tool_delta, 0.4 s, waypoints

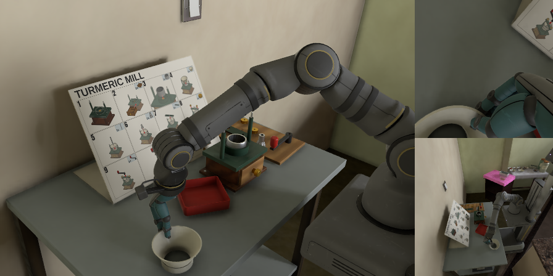R -60 597 610, 25 88 -40, -46 47 76, 0, tips 12 35 103, 18 42 105, 3 42 104. Base. Camera 640, 2 50 86, 100 -5 0

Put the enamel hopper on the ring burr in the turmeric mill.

R500484470500500500500t507535475i496473482m501487492 B500500500
